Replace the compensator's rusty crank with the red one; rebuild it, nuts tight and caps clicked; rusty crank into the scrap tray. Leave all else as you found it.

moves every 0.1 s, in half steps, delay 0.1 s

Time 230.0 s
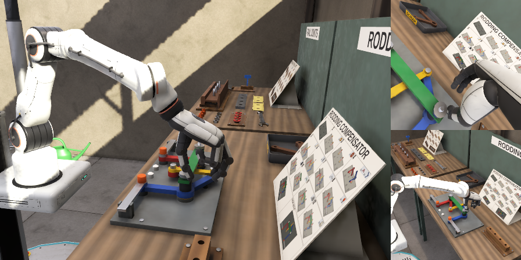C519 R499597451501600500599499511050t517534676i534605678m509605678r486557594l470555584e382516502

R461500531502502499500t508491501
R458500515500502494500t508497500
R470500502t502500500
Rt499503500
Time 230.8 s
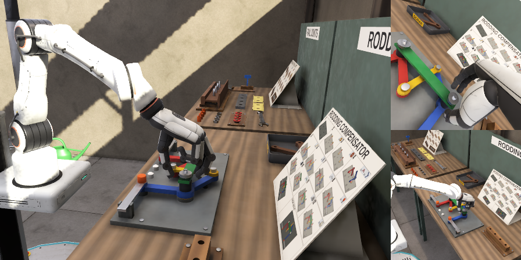C519 R490598455503600500599497511056t522527677i534605678m509605678r486557594l470555584e375512506

Ri500496500m500495500
Rt500504500i500496500m500495500
Rt500504500i500496500m500495500
Rt500504500i500496500m500495500
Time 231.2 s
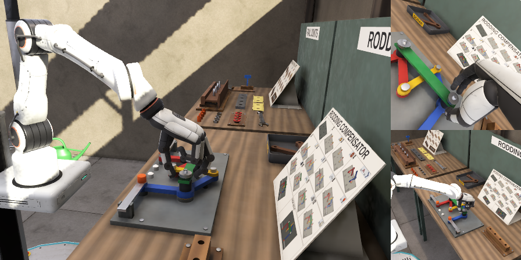C519 R490598455503600500599497510046t521532677i534600678m509599678r486557594l470555584e375512506

Rt500504500i500496500m500495500
Rt500504500i500496500m500495500
Rt500505500i500496500m500495500
Rt500505500i500496500m500494500
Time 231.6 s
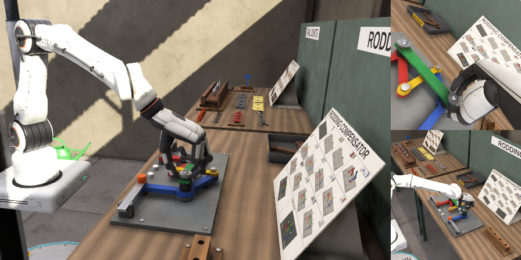C519 R490598455503600500599497510035t521538677i534594678m509593678r486557594l470555584e375512506

Rt500505500i500496501m500500499
Rt500505500i500501500
Rt500501500i499499500m500497499
Rt501515496i498492497m499489497r500500498l501500499
